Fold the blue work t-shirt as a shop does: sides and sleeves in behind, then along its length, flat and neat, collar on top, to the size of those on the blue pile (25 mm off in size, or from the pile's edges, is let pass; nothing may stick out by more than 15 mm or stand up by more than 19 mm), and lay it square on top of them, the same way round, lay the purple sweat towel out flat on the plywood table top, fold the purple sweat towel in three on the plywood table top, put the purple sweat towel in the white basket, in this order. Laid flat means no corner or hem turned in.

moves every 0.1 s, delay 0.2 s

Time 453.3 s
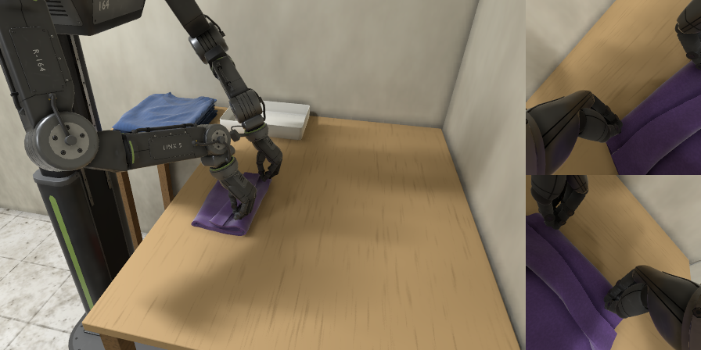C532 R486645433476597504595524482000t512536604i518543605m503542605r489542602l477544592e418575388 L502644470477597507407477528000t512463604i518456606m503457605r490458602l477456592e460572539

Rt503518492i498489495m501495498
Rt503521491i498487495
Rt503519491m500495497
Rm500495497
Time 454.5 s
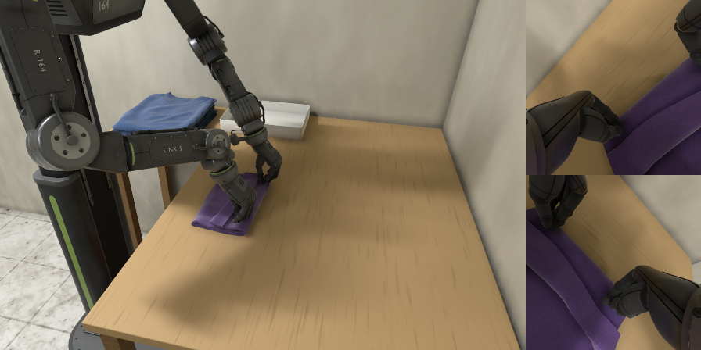C532 R486648433476597504595524482000t513544601i521537604m503541604r489538602l477540592e418576389 L502647470477597507407476528000t512464604i518457606m504457605r490458602l477456592e460572538

R498505501t502513493 L497506501m500505497
Rm501494498 L498505501
R498503500 L498503500
R499501500 L498503500
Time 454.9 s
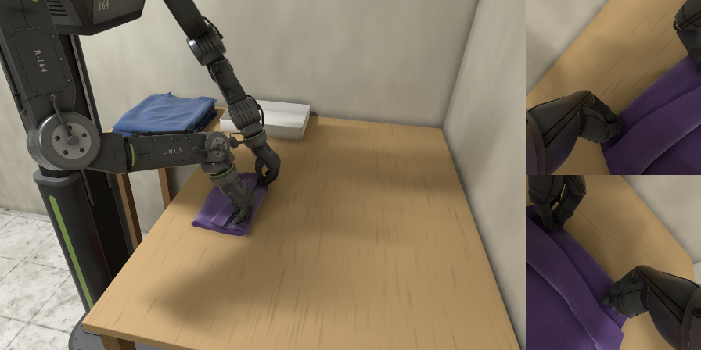C532 R486650433476597504595524482000t513545601i521538604m503540604r489538602l477540592e418576390 L501649470477597507407476528000t511460603i517457605m503458605r490461602l476460592e459573538

hold
R499500500 L499501501
hold
hold
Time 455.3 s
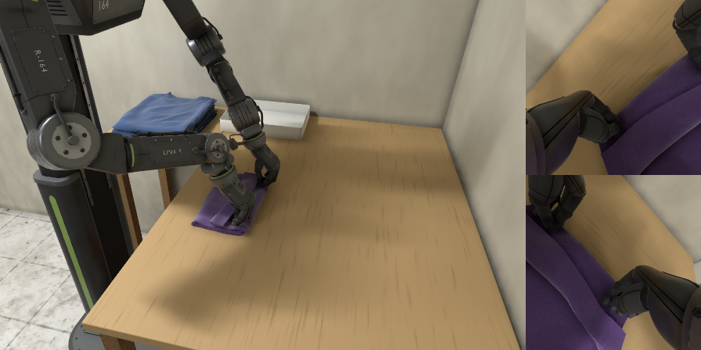C532 R486650433476597504595524482000t513546601i521537604m504538604r489538602l477540592e418576390 L501650470477597507407477528000t511460603i517457605m503458605r490462602l476460592e459573537

R499501500
hold
hold
hold
L499500500
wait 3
R498499500t502510495m500497498r500501500l500501500 Lt504484492i500512495m501504498l500499500
R498499500501500499500t501500499i496499499m500503499r500505500l500504500 L498501501t503493497i500505498m500500499r499495501l499496500
R497499500501501498500t500487503i497509501m500508500r500509500l499510501 L497500501t502507501i500495500m500493500r499488501l499491500
R496499500500501497500t499481504i498513502m500513502r500511500l499513500 L496500501500500498500t501514502i498488501m500491500r500490500l500488500
R495499500499500496500t500479504i500514501m500514502r500509500l500509500 L496500502499500496500i500489500m500491501r501491500
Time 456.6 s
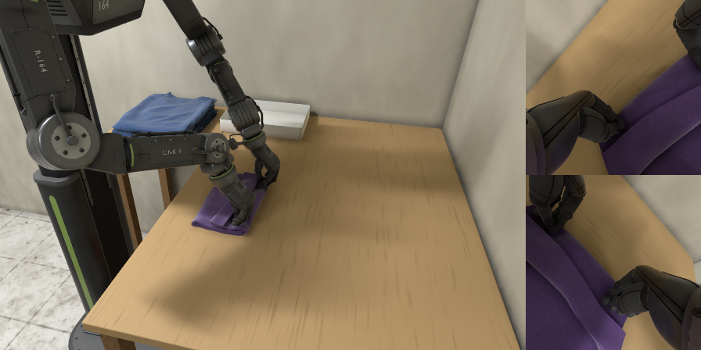C532 R485650433477597504595524482000t512546600i519539604m504539603r490540602l477542592e418576390 L501650470477597507407476528000t512460602i520458605m503457605r489460602l476458592e459573537

R495499501499500495500t501484505i499511502m500511503r500507500l501503499 L495500502499500494500t501506501i499493500m500496501r501495499l501496500
R495500501499500494500t501479506i499518502m500517503r500511500l501505500 L495500502498500494500t500506500i499490500m500492501r501490499l501495500
R495500501499500494500t501481507m500516505l500503500 L495501502498500495500t500504500m500493501
R495500501499500495500t501476506i500518503m500522504r500513500l500506500 L495501502498500495500t500508500i499489500m500490501r500489500l500494500
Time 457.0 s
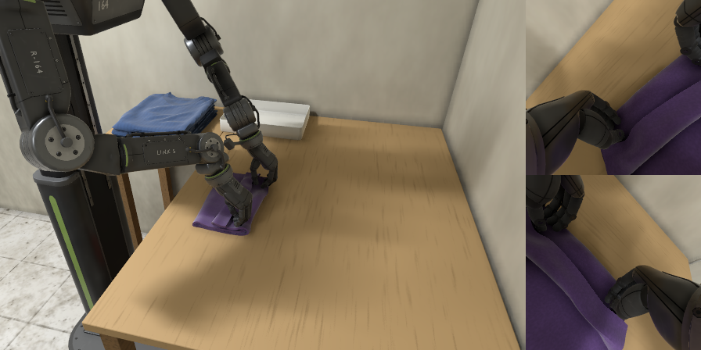C532 R484650433481598504596519481000t512546598i518542602m504544602r490549601l477552592e416576389 L500650470482598506406481528009t513471604i518450605m503449605r490450602l476448592e457573538

R495500501499500496500t501486504i499510502m500514503r500507501l500502500 L495501502499500496500
R496501501500500496500t500490501i499510501m500514501r501508500l500506500 L496501502499500496500t500509501i499490501m501491501r499492500l500495500
R496501500500500497500i499508501l500504500 L497501501t500508501i499490501m501491501r499493500l500495500
R496501500500500497500t500493500i500510500m500511500r500506500l500506500 L497501501499500497500t500509500i499490500m501491500r499493500l500495500
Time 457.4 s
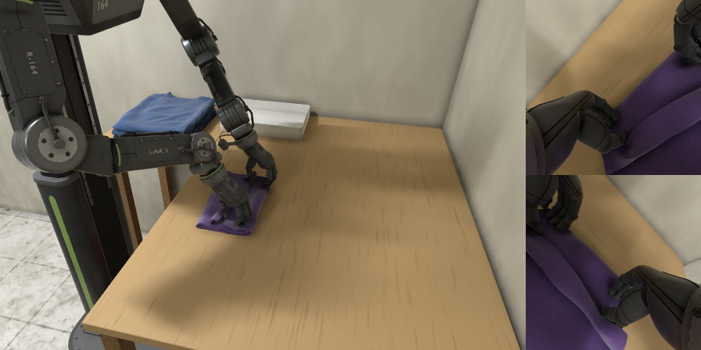C532 R483650434487599503597513481022t513525604i517559605m504561605r490562602l477557592e413577389 L498650471487599504405486529024t513477604i517441604m503442605r490439601l477442592e455574540

R496502500i500507500r500503500 L496501501t500508499i500491500m500492500r500495500l500496500
R496502501499500498500t500494500i500507500m500508500r499504500l500505500 L496501502500500498500t500507499i500492500m500492500r500496501l500496500
R496501501t500494500i500507500m500507500r500504500l500505500 L496501502500500498500t500508499i500492500m500492500r500495501l500495500
R496501501500500499500t500493500 L496501502t500501501m500494501r500500501
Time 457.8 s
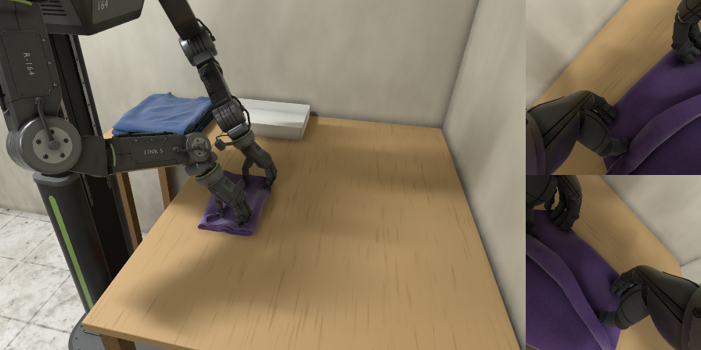C532 R482650434490600502598510481036t513519604i517567605m504569605r490568602l477563592e411577389 L497650471490599503405490529041t513487604i517433604m504434604r490432601l477437592e453574541

R496501500500500499500t500491500i500507500m500507501r500503500l500505500 L496501501500500499500t500501501i500493500m500493501r500499500l500495500
R496501500500500499500t500492500m500505501 L497501501500500499500t500498501i501498501m500496501r500501500l500498500
R496501500500500499500t501491500i500506500m500506501r499503500l500504500 L497501501t500495500i501501501m500498500r500504500l500502500
R496502501500500499500t500497500i500504499m500504500r499502501l500503500 L496501502499500499500t500497500i501503501m500501500r500503500l500502500
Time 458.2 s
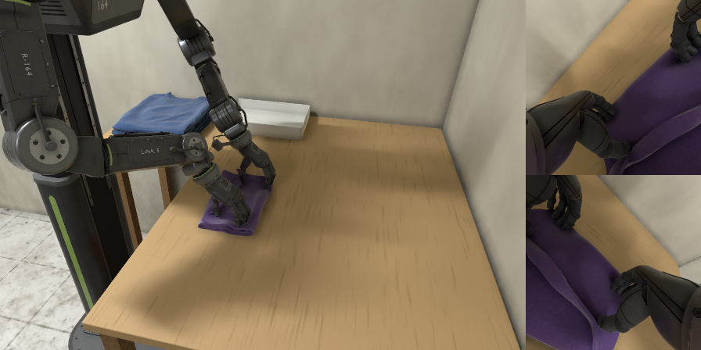C532 R480650434492600502598508481049t512511604i517572605m503573605r490572601l477569592e409577389 L496650471492600503405492529050t513490605i517427605m503428605r490429602l476431592e452574542

R496502501t500498500i501505499m500505500r499504501l500504500 L496501502t500502500i500501500m500499500r500499500l500496500
R496501501500500499500 L495501502500500499500t500507500i500499500r500495500l501493500
R496501501t500497500i501506500m500505500r500504500l500504499 L495501501i500500499m500500501r500496500
R496501500t500496500 L495501501500500499500t500509500i500497500m500497501r500494500l501496499
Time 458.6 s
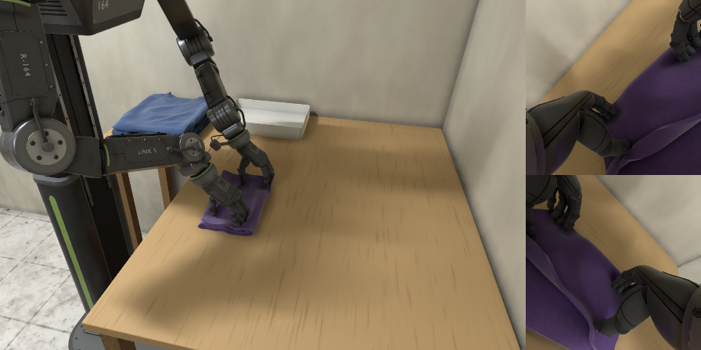C532 R479650434494600501598506481058t512506604i517576605m503577605r489576602l477574592e408577389 L495650472493600502405493529048t513488605i518428605m504428605r490430602l476429592e450575543

R495501500500500500500t500495500i500504500m500504500r500503500l500503499 L495501501i500499500m500498500l500498499
R495501500t500494500i500504500r500503500l500503499 L495501502t500510499i500495500m500495500r500492500l500496498
R495501501500500500500t500493500i500505500m500504500r500504500l500504499 L495501502
R495501501t500493499r500504499 L495501501500500500500t500509499i500494500m500494500r500492499l499494498
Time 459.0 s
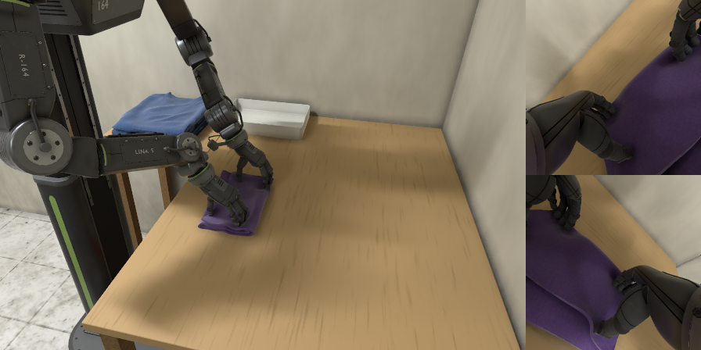C532 R478650434495600501598505481066t512502605i518580605m503581605r489580602l477577591e407577389 L494650472495600502404494529060t513497605i518424605m504424605r490424602l477425592e449575543

R496501501500500499500t500496500i500505499m500504500r500505499l500504498 L495501501t500503500m499495500r500494499l499494498
R496501501 L496501501i500493500m499493500r500493499l499494497
R496501500t500498500i500505499m500503500r500505500l499505497 L496501501500500500500r500494500l500496498
R496501500r500503500 L496501502t500502501i500493499m500493500r500496500l500496498
